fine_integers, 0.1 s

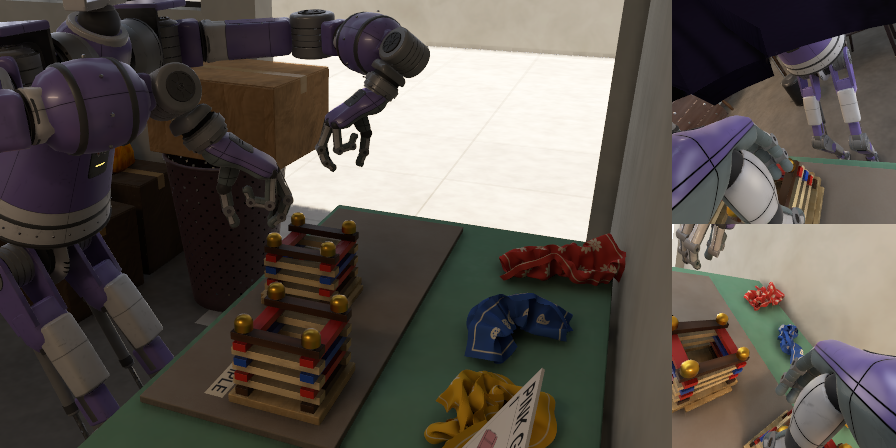R 451 -155 230, 0 0 -100, 87 50 0, 41, tips 15 19 124, 23 75 126, 6 74 125, -10 40 66. L 478 154 229, 0 0 -100, 77 64 0, 40, tips 15 -19 124, 24 -74 126, 6 -74 125, -10 -40 66. Base. Camera 922 -1007 634, -34 85 -39, 93 37 1
45078,-15517,22989,15715,27177,48,4054,1517,1879,12439,2346,7460,12572,623,7407,12519,-978,4040,6555,47821,15352,22906,13323,28427,69,4010,1511,-1893,12411,2389,-7408,12561,618,-7398,12540,-977,-3983,6556,0,0,0

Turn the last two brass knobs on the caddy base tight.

45211,-16006,22989,15728,27155,-19,4030,1590,1906,12432,2343,7467,12570,627,7415,12516,-977,4070,6562,46531,18108,22906,9761,29844,73,4001,1495,-1906,12411,2394,-7414,12559,622,-7408,12541,-980,-3980,6555,-9,5,-1
